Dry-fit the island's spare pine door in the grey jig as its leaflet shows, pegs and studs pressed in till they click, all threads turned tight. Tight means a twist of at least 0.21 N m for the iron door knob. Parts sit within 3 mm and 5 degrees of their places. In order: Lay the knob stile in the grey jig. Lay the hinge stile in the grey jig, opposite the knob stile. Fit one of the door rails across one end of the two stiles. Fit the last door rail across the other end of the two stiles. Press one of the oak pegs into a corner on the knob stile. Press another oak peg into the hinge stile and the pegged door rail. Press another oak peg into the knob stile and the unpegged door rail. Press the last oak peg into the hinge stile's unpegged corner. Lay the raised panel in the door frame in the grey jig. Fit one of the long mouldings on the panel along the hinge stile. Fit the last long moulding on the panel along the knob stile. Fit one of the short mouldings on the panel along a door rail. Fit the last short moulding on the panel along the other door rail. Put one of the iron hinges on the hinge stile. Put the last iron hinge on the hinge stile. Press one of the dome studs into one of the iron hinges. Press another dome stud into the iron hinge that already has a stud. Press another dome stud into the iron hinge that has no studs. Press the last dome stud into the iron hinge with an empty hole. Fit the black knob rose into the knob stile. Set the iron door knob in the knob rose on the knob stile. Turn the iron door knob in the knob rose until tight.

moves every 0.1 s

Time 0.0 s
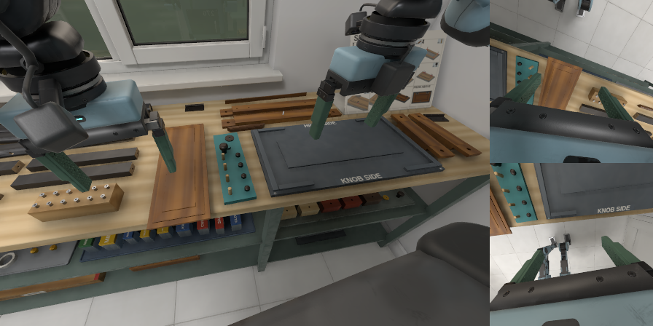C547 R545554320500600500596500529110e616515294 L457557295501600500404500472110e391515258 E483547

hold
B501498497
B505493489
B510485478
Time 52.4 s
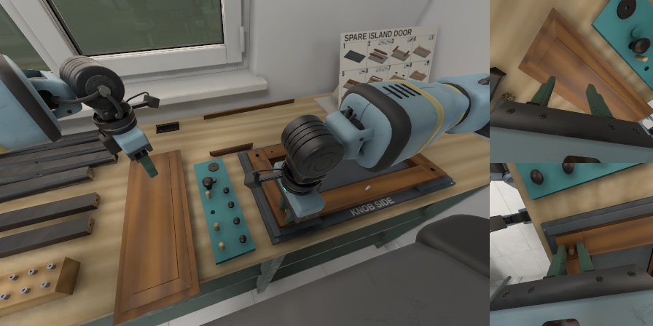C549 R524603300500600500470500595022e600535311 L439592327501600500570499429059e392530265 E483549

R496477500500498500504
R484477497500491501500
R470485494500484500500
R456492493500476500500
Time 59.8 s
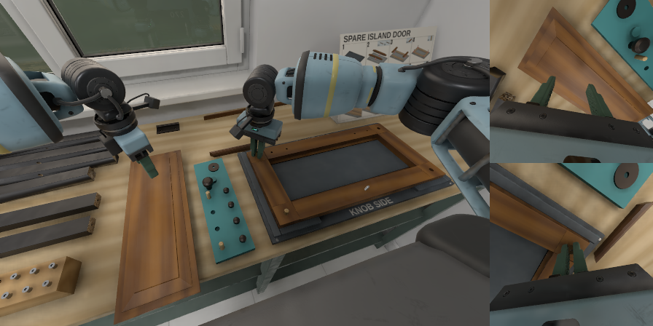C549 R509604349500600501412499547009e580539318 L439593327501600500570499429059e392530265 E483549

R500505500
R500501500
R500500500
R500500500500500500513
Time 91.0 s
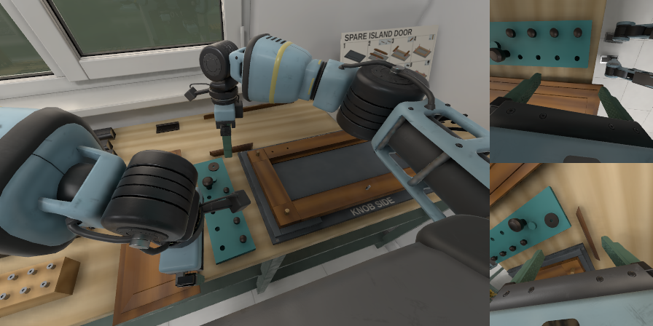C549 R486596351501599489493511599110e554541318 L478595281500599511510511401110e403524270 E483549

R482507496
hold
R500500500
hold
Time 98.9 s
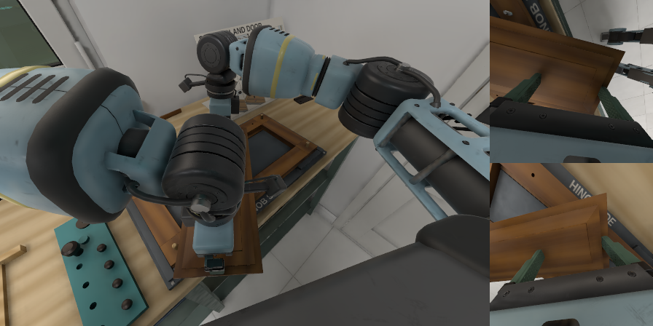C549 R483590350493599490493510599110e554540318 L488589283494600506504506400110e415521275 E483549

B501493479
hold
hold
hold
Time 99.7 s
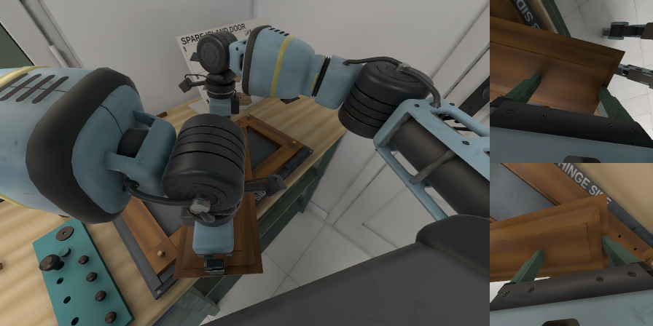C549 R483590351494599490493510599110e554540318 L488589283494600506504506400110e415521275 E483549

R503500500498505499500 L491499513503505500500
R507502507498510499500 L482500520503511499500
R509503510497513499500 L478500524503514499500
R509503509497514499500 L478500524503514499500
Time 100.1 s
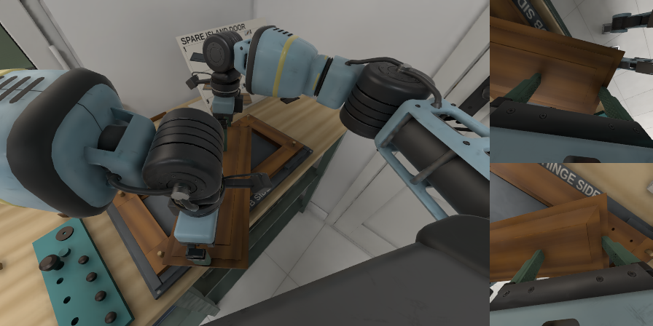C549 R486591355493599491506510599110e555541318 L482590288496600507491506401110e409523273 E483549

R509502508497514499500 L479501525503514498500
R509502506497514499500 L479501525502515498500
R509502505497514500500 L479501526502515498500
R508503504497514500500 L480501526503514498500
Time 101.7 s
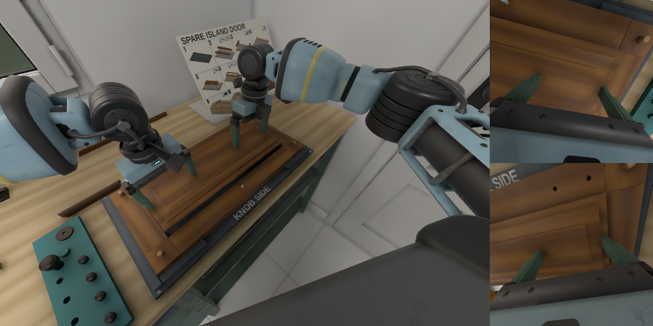C549 R504598360494599490571511570110e568544319 L457596313509600501429507430110e392535265 E483549

hold
L504497503
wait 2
R495500493499500503500 L504499501
R495501491 L505501500503500499500
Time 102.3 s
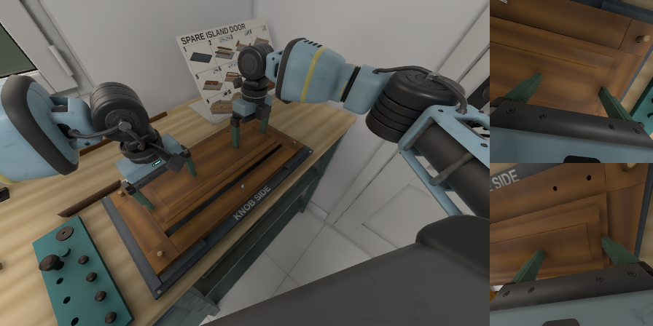C549 R504598360493599490571512570110e569544319 L457596313508600501429507430110e392535265 E483549

R495503492 L505502501
R494503495499499502500 L504502503
R494503497 L504501505
R494501499 L504500507
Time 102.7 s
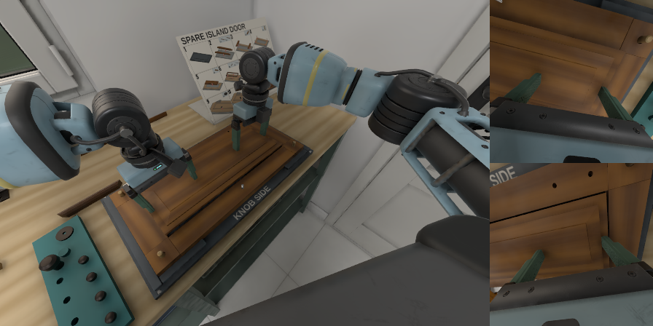C549 R504600360493599491571512570110e570545319 L458598312508600502429507430110e392535265 E483549

R495502498 L504501506
R494503497 L504503504
R494505496 L505505503
R494505496 L504505503503500499500
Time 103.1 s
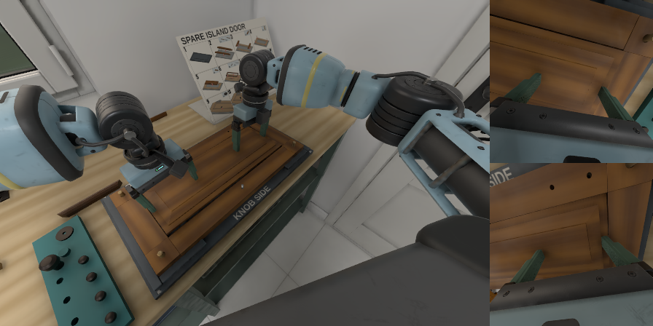C549 R504602360493599490571512570110e570546319 L458600313508600502429507430110e392537265 E483549

R495505495501500502500 L504505503504500499500
R495504495502500503500 L504505503505501499500
R495503495502499503500 L505504502505500499500
R494502495 L505503502504500499500
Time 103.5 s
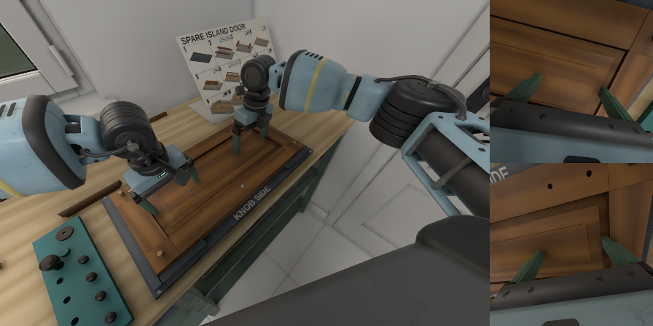C549 R504604360492599494571510570110e572547318 L458603313507600505429509431110e391538265 E483549

hold
hold
hold
R498499498499500502500 L503498503
R501499500
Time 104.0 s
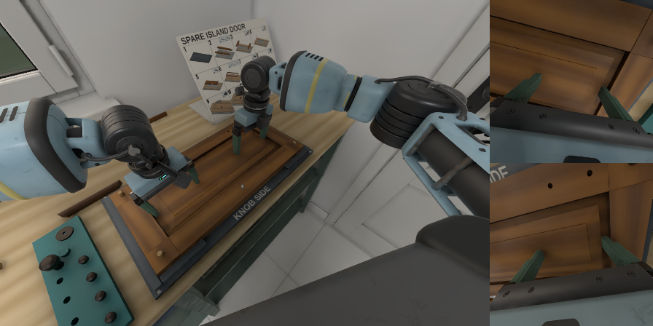C549 R504604360491599495570510570110e572547318 L458604313507600507429510431110e391538265 E483549

R503498502
R504498503
R504498503
R503498502 L502497502
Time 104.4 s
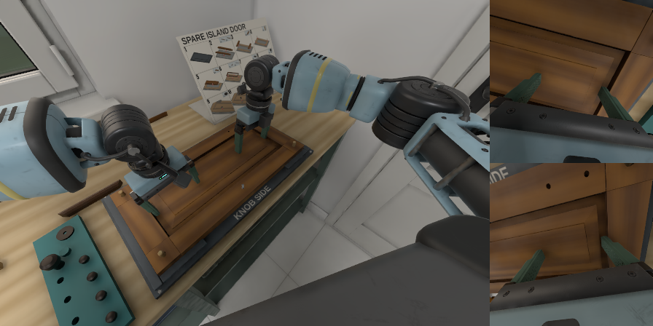C549 R505604361490599494570511570109e573547319 L458604313507599507429510431110e391538265 E483549

R502494501500500500500 L502493502
R502489501 L503489501
R502486501 L502487500e500490499
R501486501 L500486500
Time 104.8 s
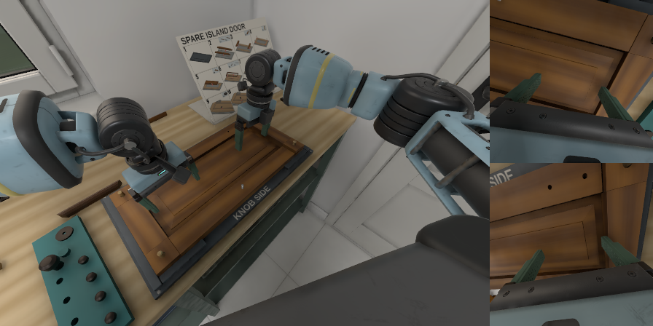C549 R505601361489599493570512571109e574546318 L459601313508599508429511431110e391536265 E483549

R500490500 L500491500
hold
R500500500
hold
hold
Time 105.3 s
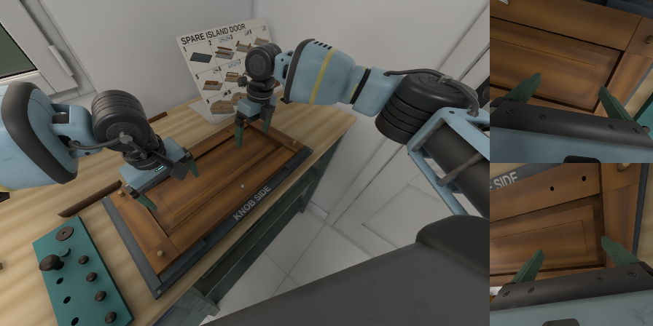C549 R506598361490599494570512570110e574545318 L459598313508599508429511431110e391534265 E483549

R501493501502499497500 L490492495500498501460
R501486501504497495500e495486501 L478485488500495501460
R501482500505497494500 L463485480500492500460
R501483500505497494500 L451490473499490500460
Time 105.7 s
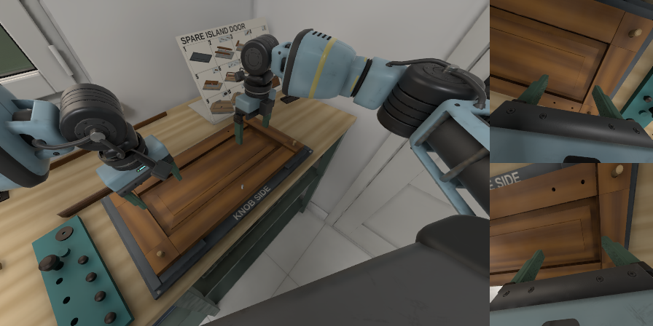C549 R506593361496600498568504573110e572540319 L450593309507599509433511426077e384532258 E483549

R501489501503498496500 L443494469498488501460e462498453
L441497467498488501461e464499447
L439499466499487501500e468503442
L439500466499487501500e472505439
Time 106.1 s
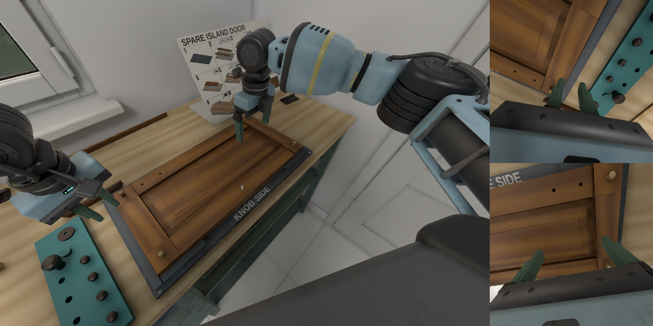C549 R506591362499600501567500574110e571539319 L424592296504600508448509415024e368533236 E483549

L439500466498487500500
L439499467498487500500
L439499467498487501500
L439500466498487501500
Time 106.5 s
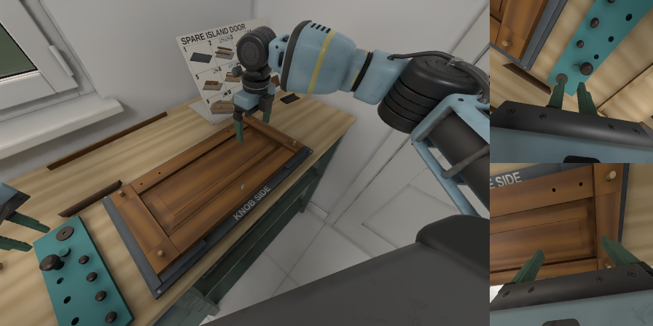C549 R506590362499600501567500574110e571538319 L398591281502600507465507407024e360537209 E483549

R500500500 L439500466498487501500
L439500467498488501500
L439500467499488501500
L440500466499487500500
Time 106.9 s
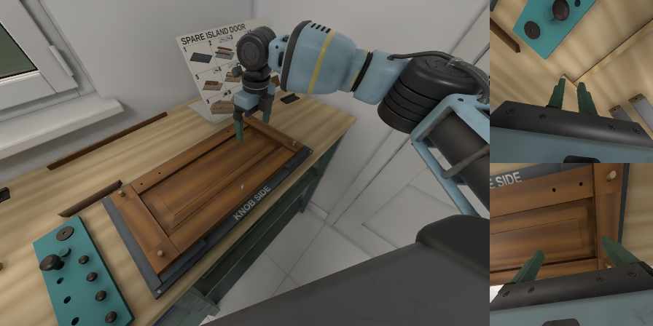C549 R506590362499600501567500574110e571538319 L375591269501600505481505402024e360541188 E483549

L439500466498487500500
L439500467498487501500
L440500467498487501500e505506481
Re500502499 L440500467498487500500e504506487
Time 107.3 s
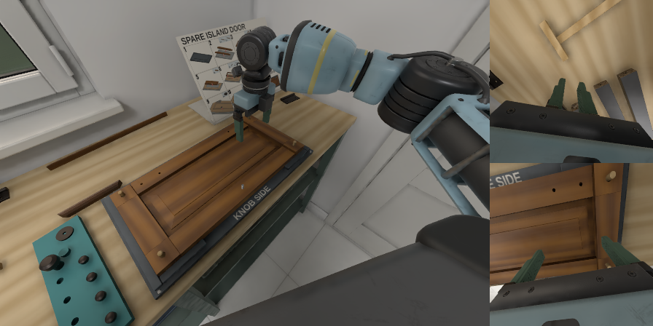C549 R506590361499600501567500574110e571538318 L345591253500600503503503400024e363543176 E483549

L439500467499487500500e502504493
L440501468499487501500
R500502500500500499500 L445505469498488501500
R500500500 L451506474499490500500
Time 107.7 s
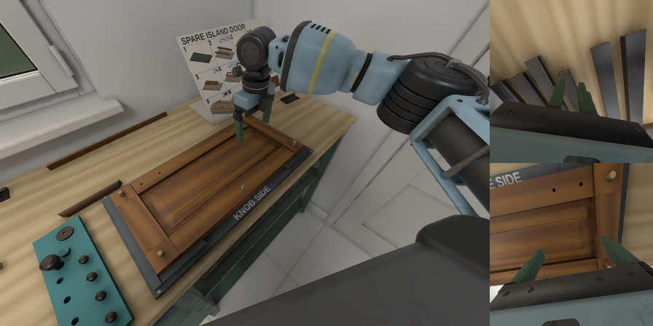C549 R506590362499600501567500574110e571539319 L323591240500600501519501402024e363544175 E483549

L461510480499492500500
L472512487499494501500
L485509494
hold
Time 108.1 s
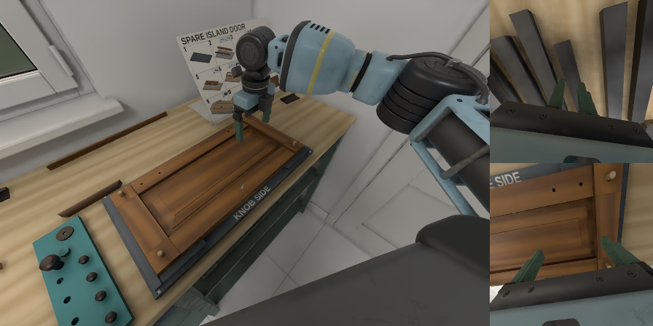C549 R506590362500600501567499574110e571539319 L307596232500600500530500405024e362544178 E483549

L499500501
hold
hold
hold
B499502504
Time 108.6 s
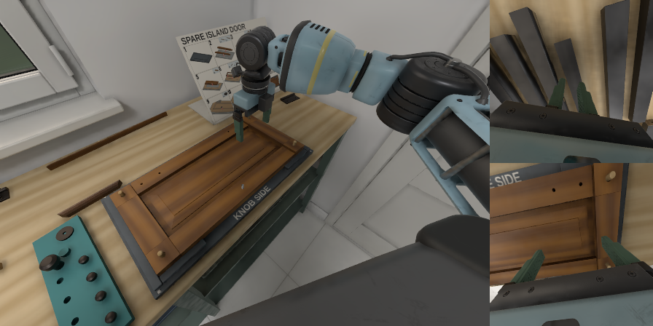C549 R506590362500600501567499574110e571539319 L307596232499600500530500405024e362544178 E483549

B497509517
B493517534
B490524548
B488528555
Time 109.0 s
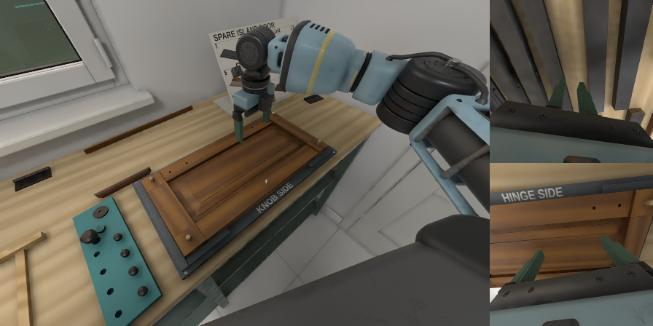C549 R506590361500600501567500574110e571539318 L307596232499600500530500405024e362543178 E483549

B488528555
B490524549
B493518536
B496510520
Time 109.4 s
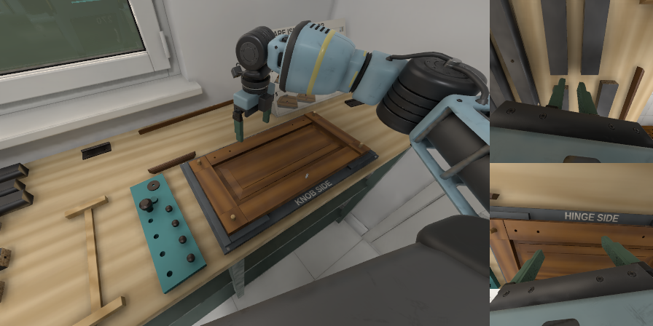C549 R507590362500600501567499574110e573539319 L307596233500600500530500405024e363544180 E483549

B499505510
B499508516
B498516531
B496524545
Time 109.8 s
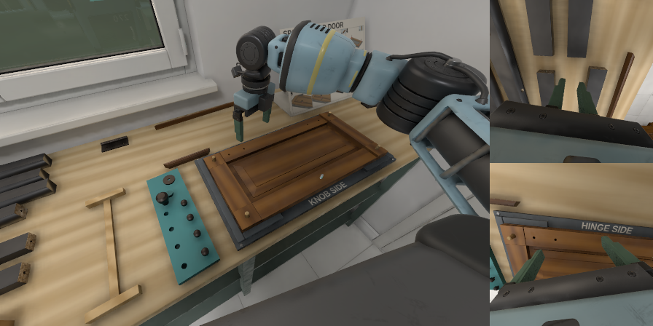C549 R506591361500600501567500574110e574539318 L307595232499600500530500405024e362543181 E483549

B496529552
B496529553
B496526548
B497520536
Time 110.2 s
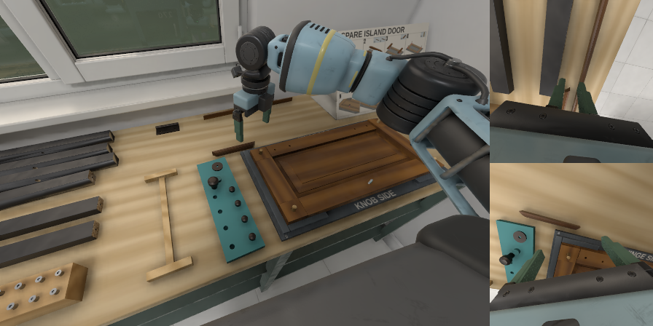C549 R507590361500600501567499574110e574539318 L307596232500600500530500405024e363544181 E483549

B498511521
hold
hold
hold
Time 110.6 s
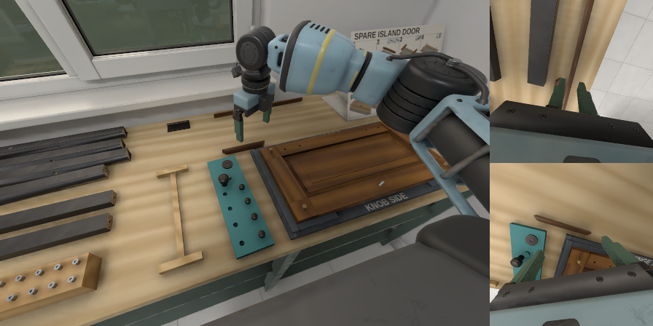C549 R506590362500600501567499574110e570539318 L307596232499600500530500405024e362544178 E483549

hold
hold
hold
hold
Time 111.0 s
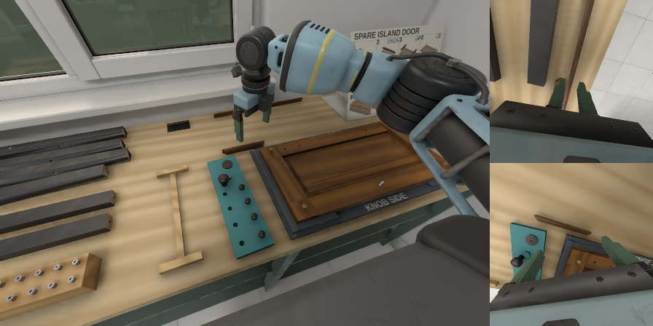C549 R506590362500600501567499574110e571539319 L307596232499600500530500405024e362544178 E483549

E501500
E515500
E542500
E577500
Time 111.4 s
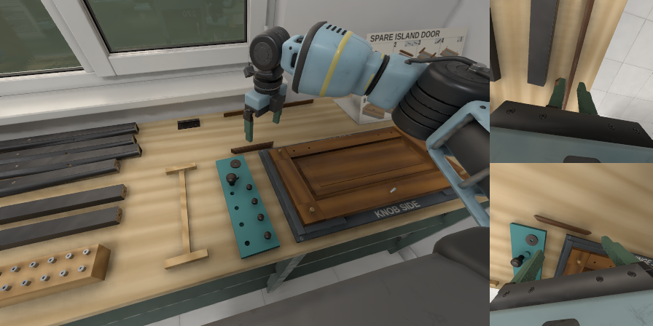C549 R518590360500600501574499568110e579539312 L308596250499600500521500402024e358544191 E488549

E608500
E628500
E633500
E622500
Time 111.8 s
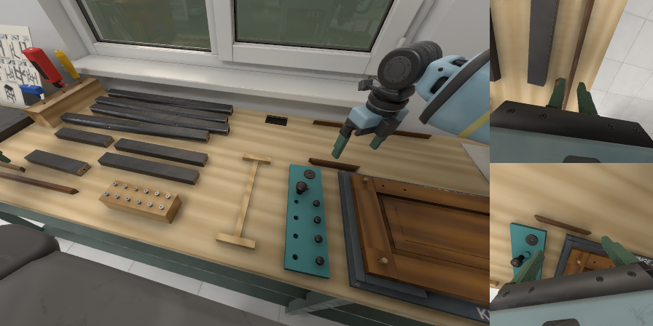C549 R581590333501600501598499521110e609539260 L344596344499600500469500405024e357544268 E519549

E597500
E561500
hold
hold
